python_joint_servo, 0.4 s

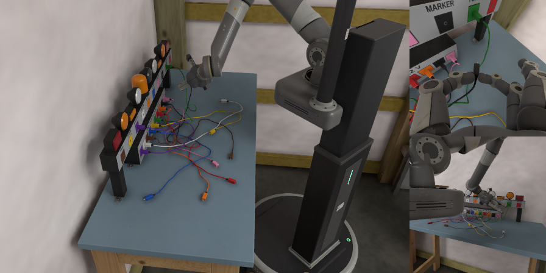R joints -1 52 50 125 87 -87 65, 570 262 992, 76 -14 -64, -4 -99 17, 5, tips 0 -18 159, 30 95 176, 0 10 160, -30 95 176. Torso joints 860. Base. Camera -620 1118 1778, 63 -50 -60, -62 -78 0
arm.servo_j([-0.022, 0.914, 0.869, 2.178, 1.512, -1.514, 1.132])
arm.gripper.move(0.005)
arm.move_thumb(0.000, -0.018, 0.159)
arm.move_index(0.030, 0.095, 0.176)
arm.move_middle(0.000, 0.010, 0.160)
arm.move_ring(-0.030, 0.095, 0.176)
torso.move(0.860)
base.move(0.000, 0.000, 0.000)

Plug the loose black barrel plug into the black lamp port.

arm.servo_j([0.310, 0.875, 0.983, 2.241, 0.981, -1.037, 0.653])
arm.gripper.move(0.000)
arm.move_thumb(0.000, -0.007, 0.153)
arm.move_middle(0.000, -0.005, 0.151)
